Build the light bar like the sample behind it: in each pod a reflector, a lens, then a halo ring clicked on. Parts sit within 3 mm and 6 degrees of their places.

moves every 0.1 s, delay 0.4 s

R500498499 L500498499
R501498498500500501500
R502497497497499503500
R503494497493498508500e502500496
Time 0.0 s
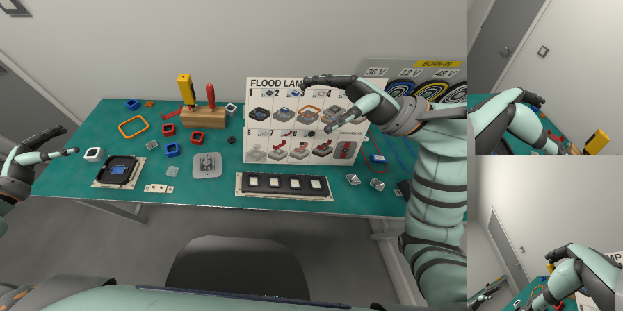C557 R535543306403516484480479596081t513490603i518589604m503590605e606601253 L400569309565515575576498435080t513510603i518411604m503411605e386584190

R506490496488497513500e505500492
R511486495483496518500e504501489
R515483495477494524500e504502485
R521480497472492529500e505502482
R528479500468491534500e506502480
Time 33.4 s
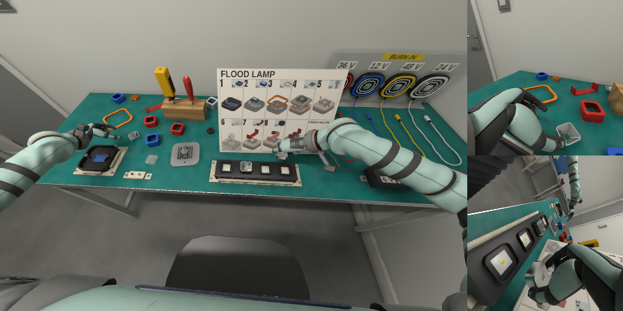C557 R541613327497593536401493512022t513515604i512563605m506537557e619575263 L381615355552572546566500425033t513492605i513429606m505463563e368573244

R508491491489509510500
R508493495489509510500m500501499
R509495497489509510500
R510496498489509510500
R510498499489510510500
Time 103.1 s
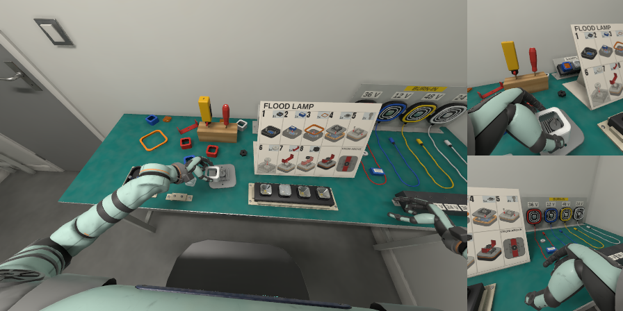C553 R622619289451572549570500571034t513508604i513571606m506537562e601594182 L478622323565576498497500400030t512491604i511433605m505463552e393606257

L549498489500501500500
L549499489500502500500
L544498490e537502508
L534498492500501499500e523497513
L521498495e512495513
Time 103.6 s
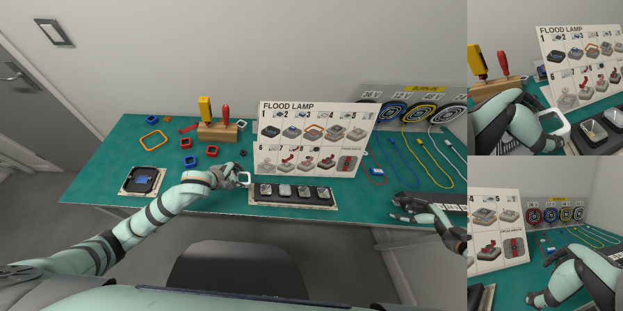C553 R622619289451572549570500571034t513508604i513571606m506537562e601594182 L509622316565576496495500400030t512491604i511433605m505463552e418618263

L508499497t500470493e504497507
hold
hold
hold
hold
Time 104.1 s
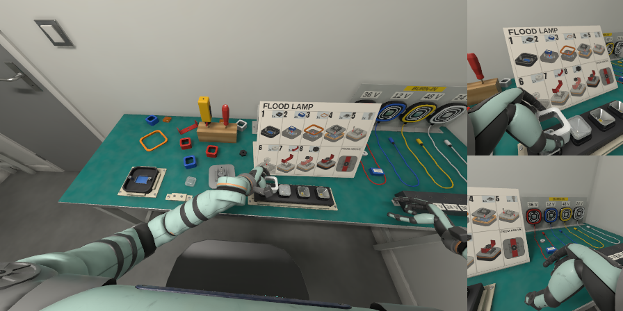C553 R621619289451572549570500571034t513508604i513571606m506537562e600594182 L530622312565576495493500400030t512491604i511433605m505463552e435619268

hold
L498499500
hold
L498499500
hold
hold
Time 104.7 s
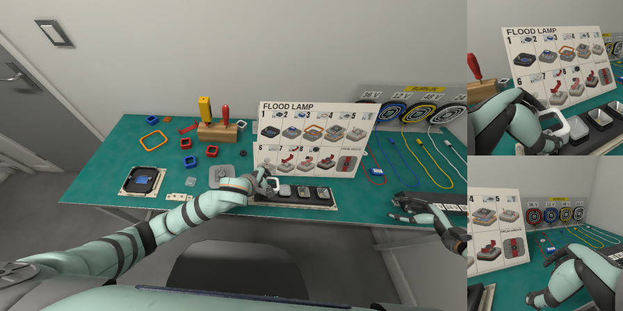C553 R621619289451572549570500571034t513508604i513571606m506537562e601594182 L531622312565576495492500400030t511491604i511433605m505463552e435618268

L511499498e507497508
L523499497500500499500e515494514
L529499498500499498500e522495511
L529500498499499498500
L520504497499500498500
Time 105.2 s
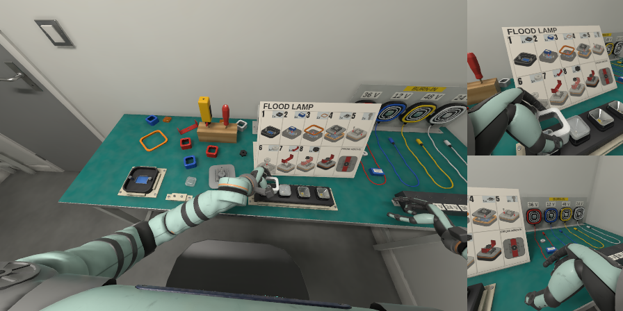C553 R621619289451572549570500571034t513508604i513571606m506537562e601594182 L530623312565576495492500400030t511491604i511433605m505463552e434618268

L510508498
L502512499
L499513500
L499512500
L499509499
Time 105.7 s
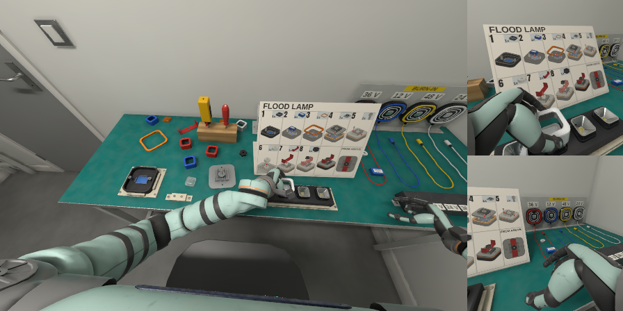C553 R621619289451572549570500571034t513508604i513571606m506537562e600594182 L544624311567574494493499400030t511491604i511433605m505463552e444616272

L499507499
L499505499
L499502499t503470493
hold
hold
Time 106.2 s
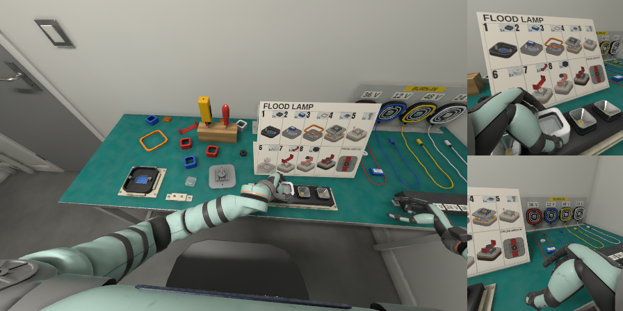C553 R621619289451572549570500571034t513508604i513571606m506537562e601594182 L545631311567574494493499400030t511491604i511433605m505463552e444617271

L500503500e499499503
L501507500
L501509499
L502510499
L502511500t502469493
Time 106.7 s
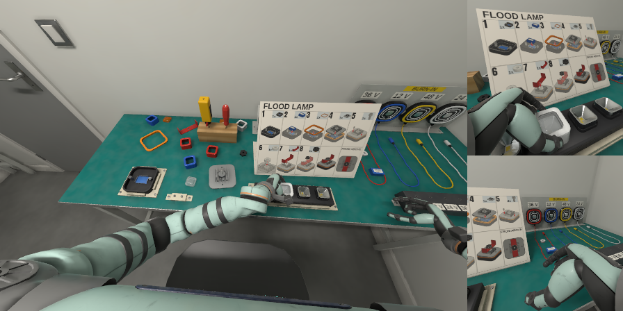C553 R621619289451572549570500571034t513508604i513571606m506537562e601594182 L545632311567574495493499400030t511491604i511433605m505463552e444617271

L503512500
hold
L504510499
L503506499
L502502499
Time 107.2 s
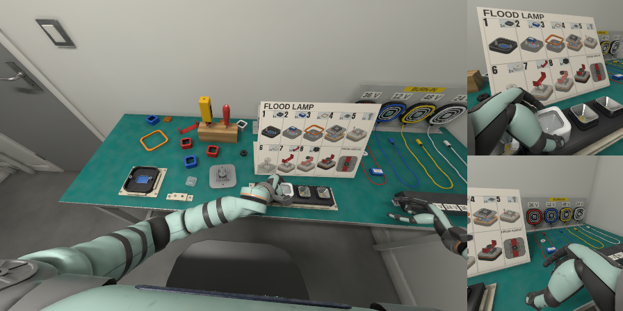C553 R622619289451572549570500571034t513508604i513571606m506537562e601595183 L546633311568573495493500400030t514491604i512433605m505463552e444617272

L501498499
L501496499
hold
L500497499
hold
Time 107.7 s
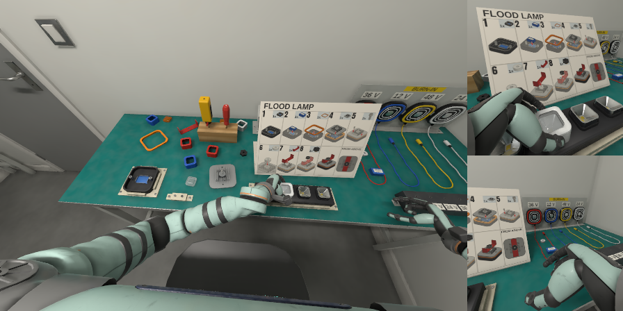C553 R622619289451572549570500571034t513508604i513571606m506537562e601594183 L545633311568573495493500400031t514491604i512433605m505462552e444617271

hold
R494491508500496497500 L499499499t504476496i504523495
R488484517500492493500 L499500499t501492500i501508500
R483479524500489491500 Lt500501500i500499500
R480474529501487490500 L499498500t499501500
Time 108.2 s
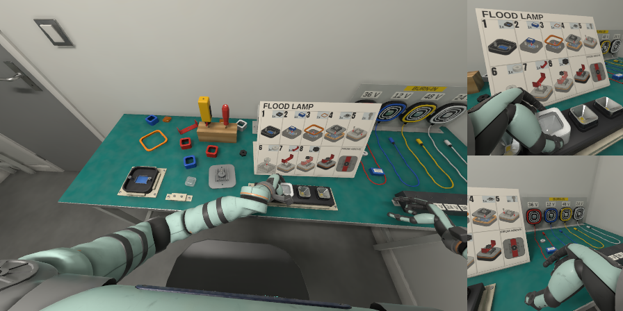C553 R621619289451572549570500571034t513508604i513571606m506537562e601594182 L545632311567574495493499400031t511491604i511434605m505462552e443617271

R481473531501486489500 Lt500502500i500499500
R481473532501485488500 Lt500502500i500498500
R482473531500485488500e526487537 L499497499t500505500i500495500m500500502
R484473531500486489500 L498496499t501507500i501491500m500501505
R487474531501486489500 L494492500t501504500i501493500m500501507e496499503
